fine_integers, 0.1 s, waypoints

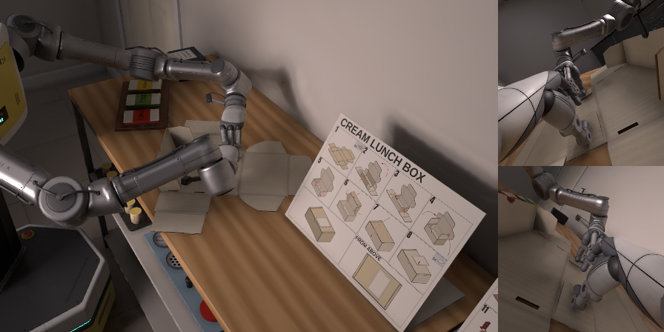R 749 -41 25, 1 47 -88, 1 88 47, 17, tips 16 27 122, 18 73 124, 7 47 79, -11 44 71. L 746 36 25, 3 -47 -88, -5 88 -47, 20, tips 15 -24 123, 18 -74 123, 7 -47 79, -10 -44 71. Base. Camera 929 -1182 920, -8 79 -60, 99 10 0
74884,-4112,2508,161,30450,7570,1747,1571,2655,12241,1775,7346,12354,670,4697,7924,-1081,4373,7091,74608,3601,2488,-887,30322,-7566,1963,1526,-2436,12338,1757,-7354,12336,714,-4684,7934,-1038,-4382,7091,0,0,0

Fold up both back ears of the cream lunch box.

74985,-5107,4508,175,30442,7570,2804,1429,1949,12337,1727,7672,12348,668,4660,7890,-1079,4374,7103,74506,4596,4488,-892,30308,-7560,2949,1411,-1769,12335,1712,-7669,12329,715,-4688,8043,-1036,-4383,7103,57,8,0
